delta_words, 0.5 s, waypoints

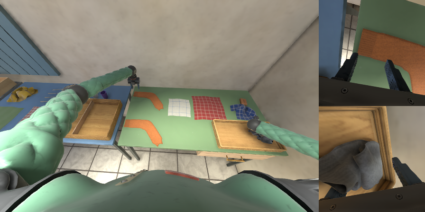R 837 808 343, 79 61 -4, 61 -79 -3, 80. L -252 766 831, 0 100 0, 100 0 -5, 56. Base. Head 0 52. Camera 1668, 0 79 61, 100 0 0

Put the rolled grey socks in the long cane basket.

R left 45 up 16 away 2 tipleft 5 L right 0 B500500500
